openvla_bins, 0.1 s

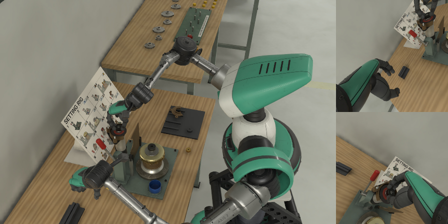R -195 59 1439, -1 74 67, -93 -26 27, 17, tips 13 32 124, 25 61 125, 7 67 126, -10 43 56, -22 42 51. L -257 262 1209, -1 74 67, 71 47 -52, 45, tips 15 -17 124, 23 -77 125, 6 -77 125, -10 -40 66, -21 -39 60. Base. Camera 1321, 1 -74 -67

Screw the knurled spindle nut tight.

128 128 128 128 138 137 5 128 128 128 128 128 128 128 128 128 128 128 128 128 128 128 128 128 128 128 128 128 121 128 128 128 128 128 128 128 128 128 128 128 128 128 128 128 128 128 128
